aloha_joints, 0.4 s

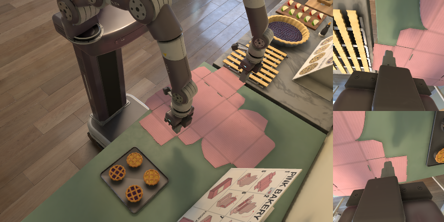R joints -4 50 20 86 1 24 11, 480 -156 70, -2 1 -100, -14 -99 -1, 0. L joints 8 60 13 73 0 35 -15, 535 253 69, -2 0 -100, -13 -99 0, 0. Torso joints 782. Base. Camera 734 -599 876, -34 48 -81, 76 64 7
[0.132, 1.048, 0.230, 1.267, -0.008, 0.612, -0.258, 0.00, -0.074, 0.870, 0.356, 1.505, 0.024, 0.424, 0.189, 0.00, 0.782, 0.000, 0.000, 0.000]

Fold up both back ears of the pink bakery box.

[0.102, 1.283, 0.168, 1.029, -0.002, 0.664, -0.244, 0.00, -0.052, 1.066, 0.328, 1.321, -0.005, 0.424, 0.201, 0.00, 0.783, 0.000, 0.000, 0.000]
